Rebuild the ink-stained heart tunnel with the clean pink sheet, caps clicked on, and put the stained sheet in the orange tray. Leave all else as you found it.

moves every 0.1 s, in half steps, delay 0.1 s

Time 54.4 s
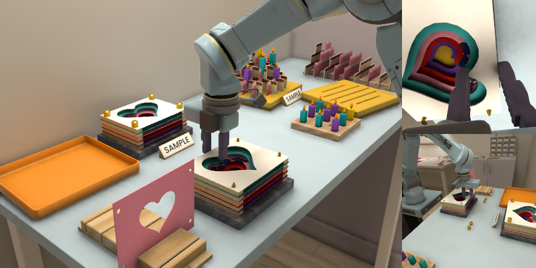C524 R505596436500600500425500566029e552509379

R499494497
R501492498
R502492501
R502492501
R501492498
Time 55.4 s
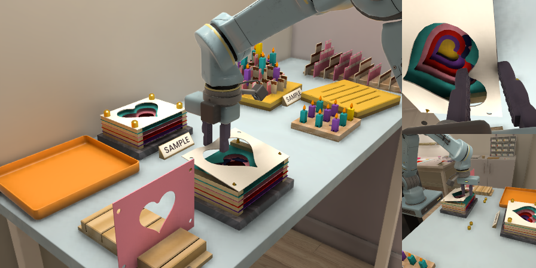C524 R505592436500600500425500566029e553508377

R502494501
R500492500
R498492499
R498488499
R500486500
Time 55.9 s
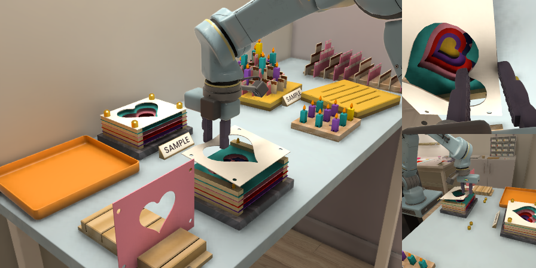C524 R505590435500600500425500566029e553507377

R502490501
hold
R500500500
hold
R500496500
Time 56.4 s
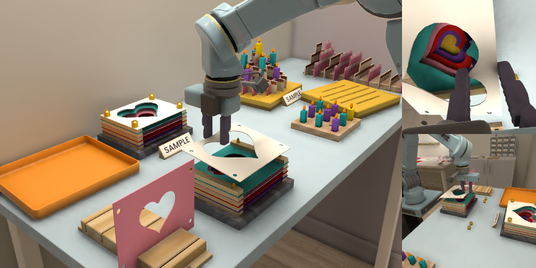C524 R505588436500600500425500566029e553507376

R502478505
R512462513
R532462539
R553474565
R565490578
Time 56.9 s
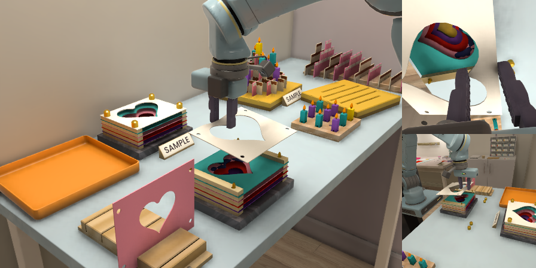C524 R512581444500600500424500566029e556507379

R568500582
R569508584
R568518582
R565534578
R557552571
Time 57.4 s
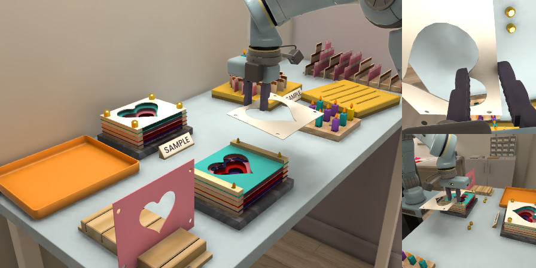C524 R530585466499600499425500566029e562515393

R539574548
R522594526
R508598507
R502590501
R498562499
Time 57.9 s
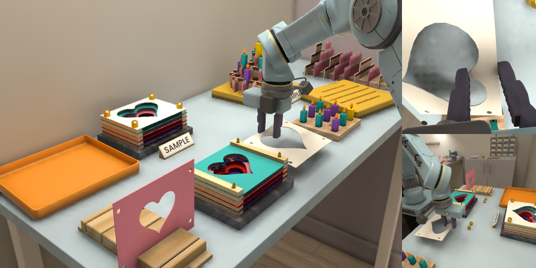C524 R536608473500600499425500566029e562524403

R500538500
R500518500
hold
hold
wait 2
R501500498500500500510
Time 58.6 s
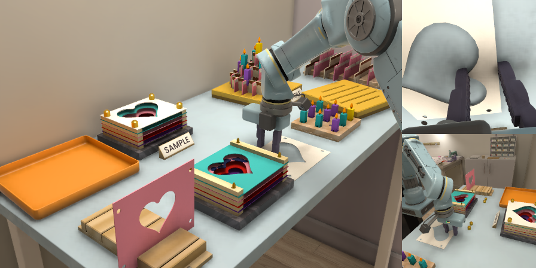C524 R536613473500600500425500566029e562526404

R501500498500500500507
R503498499
R503494499
R502476496
R498452495500502500500
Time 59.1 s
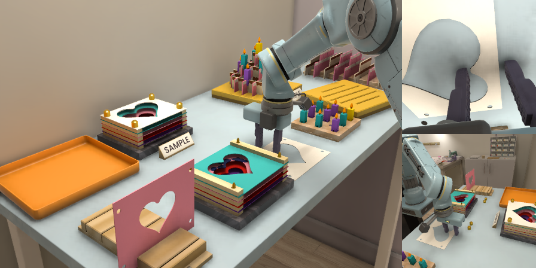C524 R537611473500600500425500566036e563524403

R491426485500510500500
R484408476500518500488e488462456
R476416462500526500500
R469432453500534500500
R469450449498538499500
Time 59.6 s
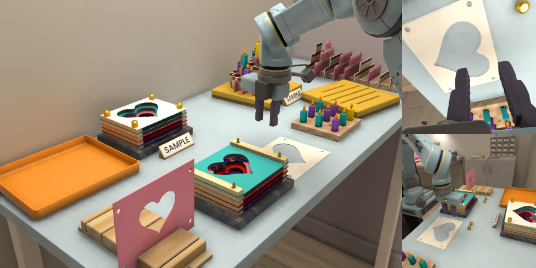C524 R531590465499600500439500579024e560514391

R469470449498538499500
R469482449500540500500
R470488451500538500500
R472492452500538500500
R470496451498538499500
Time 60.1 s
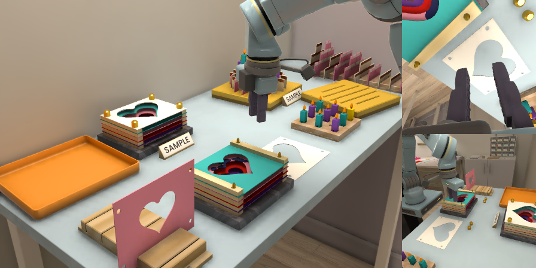C524 R523585451499600500472500596024e557508380

R470498451498538499500
R469500453500538500500
R470500451500538500500
R470500451500540500500
R471502454501538498500
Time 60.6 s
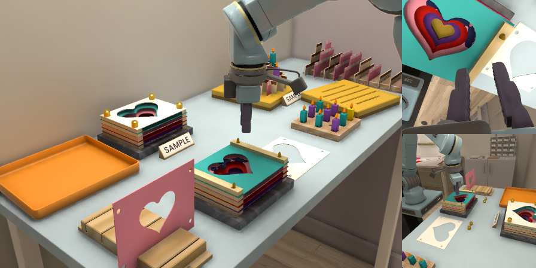C524 R515584437499600500508500600024e554504371

R472500452500538500500
R469500449500538500500
R470500451498538499500
R468500450498538499500
R471502449500538500500
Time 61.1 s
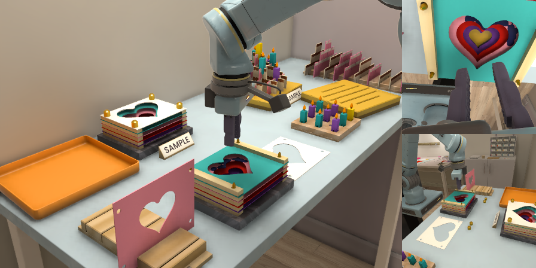C524 R507584424500600499543501590024e552502363

R468510446500538500500
R468522450500536500500
R479534468500524500500
R490540483500512500500
R498526495
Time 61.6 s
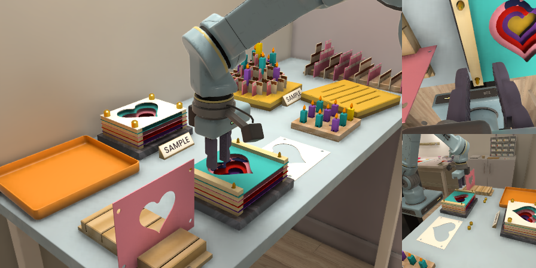C524 R500591413500600500565500576024e548502358

R499508497
hold
hold
R500512500
R498524499
R498524499
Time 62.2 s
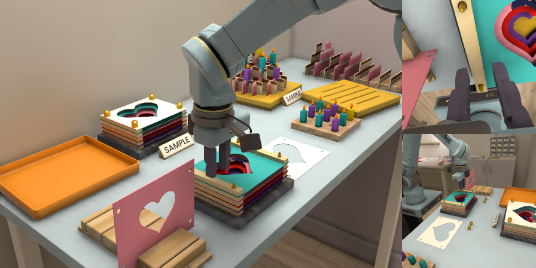C524 R500594413500600500565500576024e547503359

R500518500
R501510503
R501506503500500500485
hold
R502498501
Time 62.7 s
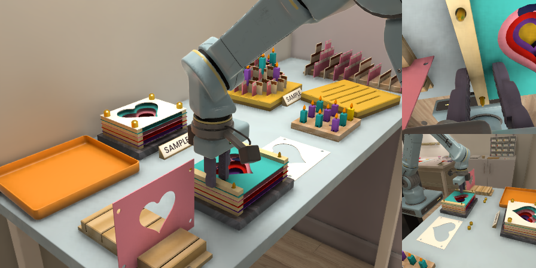C524 R500598413500600500565500576021e546503360

hold
R500496500
R500484500
R503468503
R515452517500500500490
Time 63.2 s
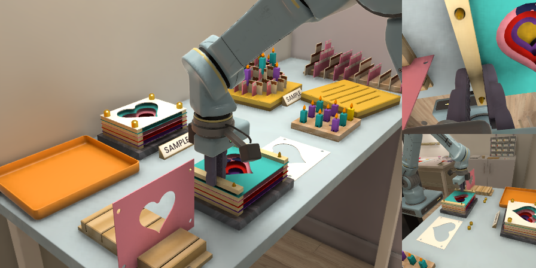C524 R501595413500600500565500576014e548502359

R529446535
R548464556
R563488573
R572500583
R570500583
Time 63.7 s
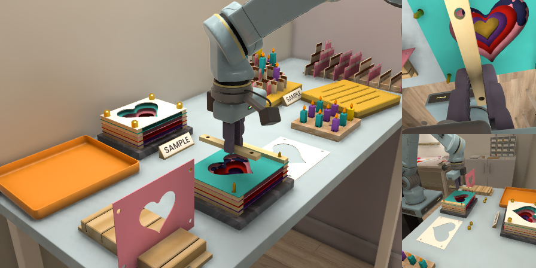C524 R512586427500600500565500576014e553502365

R570502583
R570506583
R569514580
R564526576
R553552560
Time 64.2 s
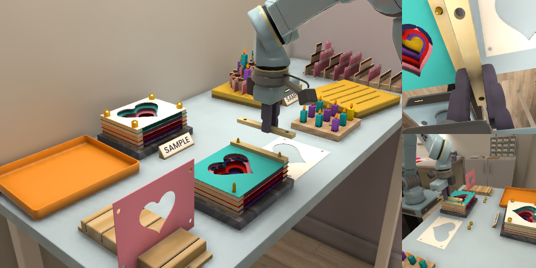C524 R532588450500600499565500576014e555508379

R537576541
R519588523e483532541
R508586507
R498564499
R501538498
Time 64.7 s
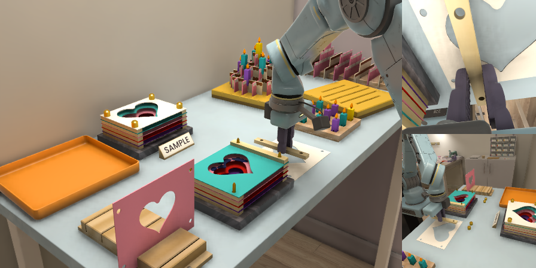C524 R539609458500600499565501576014e553516390

R500516500
R500506500
hold
hold
R499500497500500500510
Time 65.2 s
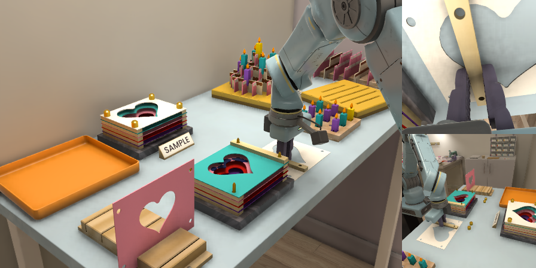C524 R539613458500600500565500576014e552516390

R497500497
hold
R498494499
R498474499
R499448497
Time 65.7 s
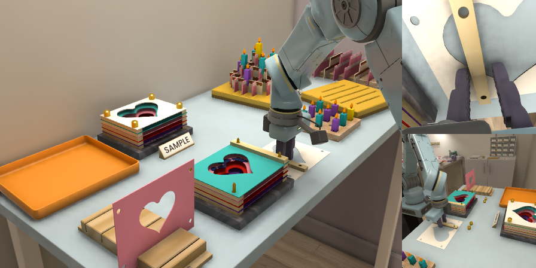C524 R538610457500600500565500576024e553515389

R496422494
R488402487
R475402471
R461418454
R446462437
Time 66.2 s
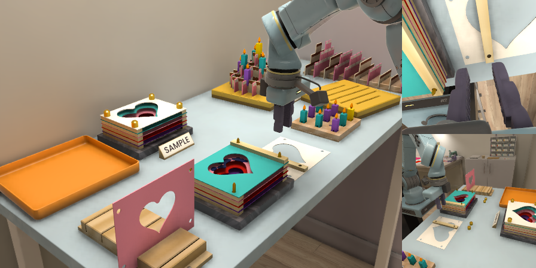C524 R533587451500600500565500576024e555507377

R441504428
R458534450
R481542477
R496528494
hold
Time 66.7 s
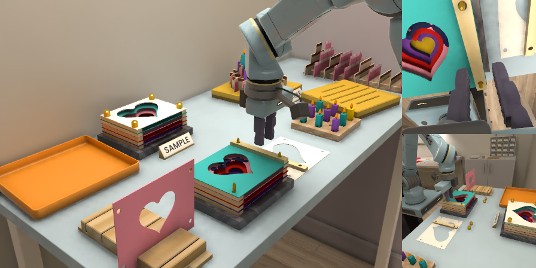C524 R524592440500600500565500576024e553505372

hold
hold
R499512502
R499524502
R501526503
R502518501
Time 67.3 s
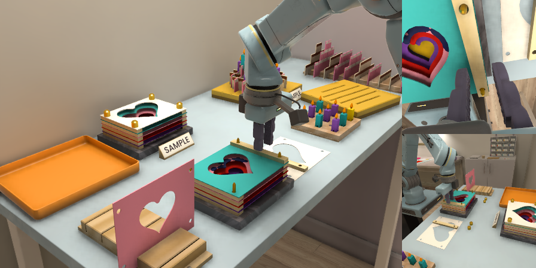C524 R524596440500600500565500576024e552506373

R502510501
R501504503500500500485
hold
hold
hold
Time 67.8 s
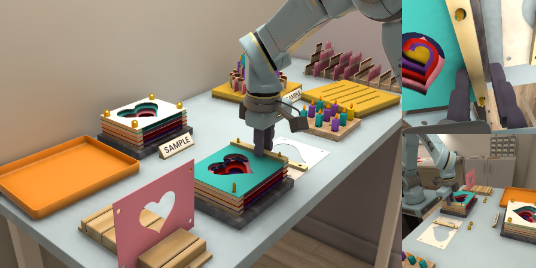C524 R524598441500600500565500576015e551507374

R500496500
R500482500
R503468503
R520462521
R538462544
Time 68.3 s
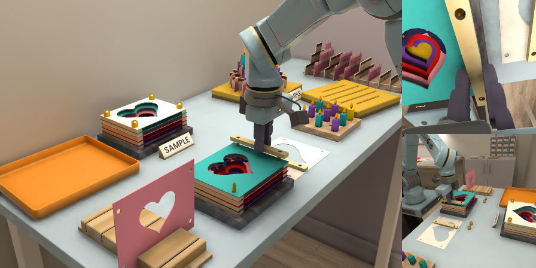C524 R525593441500600500565500576015e553506373

R555476566
R565494578
R572510583
R569520580
R558542569
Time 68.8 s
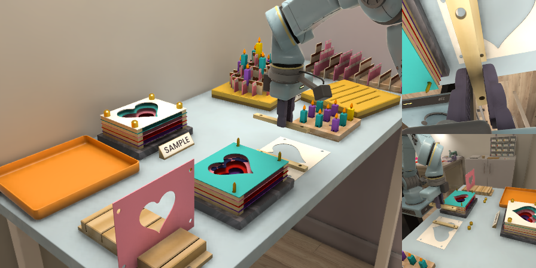C524 R541590461500600500565500576014e558512387

R545566553
R525582529
R509584510
R500566500
R500540500
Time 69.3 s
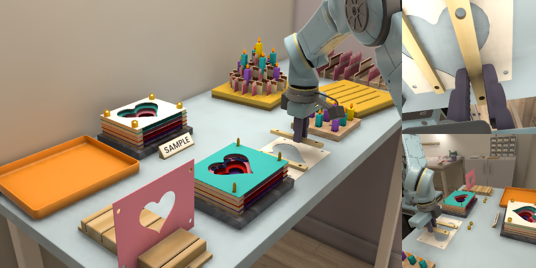C524 R549609470500600499565500576014e558521398

R498518499
hold
hold
R499502497498500499510
R497500497
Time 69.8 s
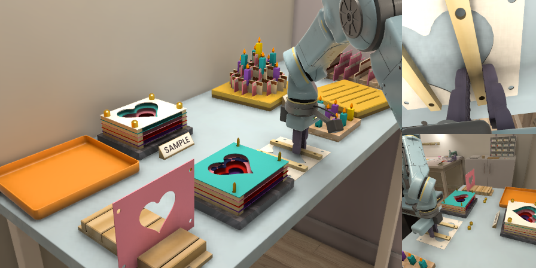C524 R549612470500600500565500576014e558522399

hold
R499494497
R499474497
R495452496499498502500
R487428490501488503500
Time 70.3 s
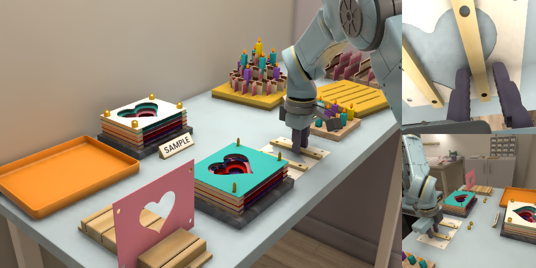C524 R549609470500600499565500576024e558519397

R479412483500478500521
R469420475500470500500
R466442473500466500500
R464460472500464500500e492482471
R463470470500462500500
